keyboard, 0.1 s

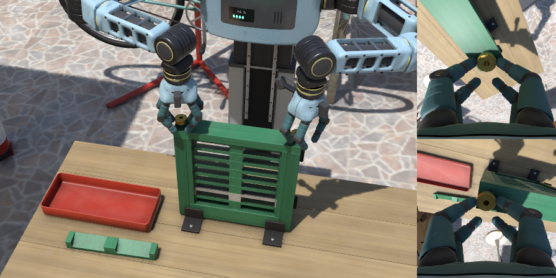R -78 882 969, 0 100 0, 100 0 0, 27, tips 19 -22 131, 19 22 132, -19 17 131, -19 -16 131. L 201 882 917, 0 100 0, 74 0 68, 28, tips 19 22 131, 19 -22 131, -19 -17 131, -19 18 131. Base. Camera 1987, -1 69 72, 100 2 0

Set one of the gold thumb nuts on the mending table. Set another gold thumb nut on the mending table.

R> d3 r1 w2 q10 x18 thumb 0 6 -3 index 0 -10 -4 middle 0 -9 -4 ring 0 8 -4 L> d2 r1 w4 q11 x19 thumb 0 -6 -3 index 0 8 -4 middle 0 9 -5 ring 0 -8 -4
